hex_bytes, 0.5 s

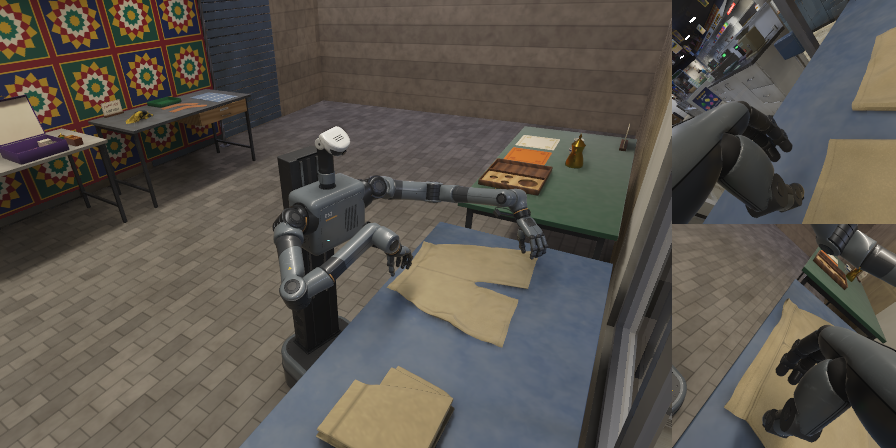R 183 966 1345, 2 100 2, 57 -3 82, 41, tips 17 18 124, 26 76 125, 6 76 125, -15 77 121. L 705 960 1406, 7 98 -17, -31 18 93, 38, tips 17 -21 123, 26 -76 125, 6 -75 124, -15 -76 121. Base. Camera 1071, -2 49 87, 100 5 0

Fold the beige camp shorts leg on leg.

81E8188B67E88117E591A800800800800800800800800800800800800C614C685D7E3726B5A9007FF83F80E8027E78038007EA800800800800800800800
